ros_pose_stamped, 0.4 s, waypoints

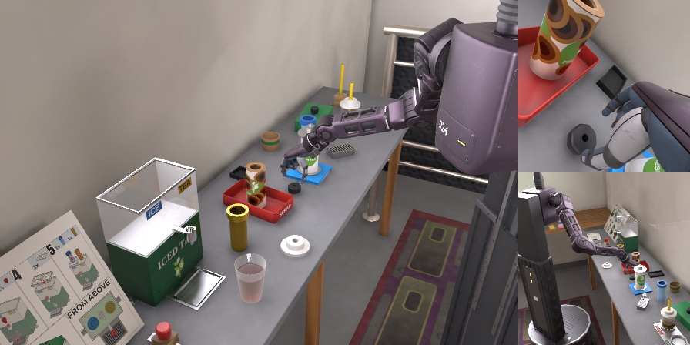R 264 -557 60, 0 0 -100, 78 -63 0, 33, tips 12 8 104, 12 71 105, 5 36 62, -9 33 56, -18 33 49. Base. Camera 587 699 845, -14 -85 -51, -98 18 -2
pose: {position: {x: 0.2637, y: -0.5567, z: 0.0604}, orientation: {x: -0.902, y: -0.431, z: 0.000, w: 0.002}}
gripper: {position: 0.0331}
thumb: {thumb_x: 0.0124, thumb_y: 0.0081, thumb_z: 0.1043}
index: {index_x: 0.0123, index_y: 0.0715, index_z: 0.1054}
middle: {middle_x: 0.0053, middle_y: 0.0362, middle_z: 0.0624}
ring: {ring_x: -0.0086, ring_y: 0.0334, ring_z: 0.0557}
little: {little_x: -0.0183, little_y: 0.0333, little_z: 0.0494}
base: {forward: 0.0000, left: 0.0000, turn_left: 0.000}

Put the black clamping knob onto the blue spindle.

pose: {position: {x: 0.2630, y: -0.5559, z: 0.0164}, orientation: {x: -0.902, y: -0.431, z: 0.000, w: 0.002}}
gripper: {position: 0.0314}
thumb: {thumb_x: 0.0128, thumb_y: 0.0091, thumb_z: 0.1044}
index: {index_x: 0.0130, index_y: 0.0701, index_z: 0.1055}
middle: {middle_x: 0.0053, middle_y: 0.0372, middle_z: 0.0624}
ring: {ring_x: -0.0086, ring_y: 0.0336, ring_z: 0.0563}
little: {little_x: -0.0183, little_y: 0.0335, little_z: 0.0490}
base: {forward: 0.0001, left: 0.0001, turn_left: 0.001}
